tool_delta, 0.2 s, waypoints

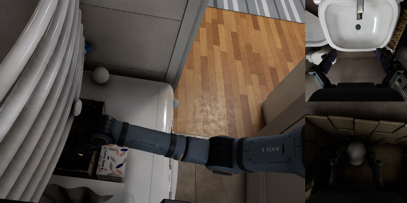R -180 772 287, -58 82 2, 2 -1 100, 54. L -66 584 -654, 0 100 0, 9 0 100, 106. Camera 1659, 12 83 54, 99 -14 0

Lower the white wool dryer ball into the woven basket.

R497500503500499500499 L501500500500500500500
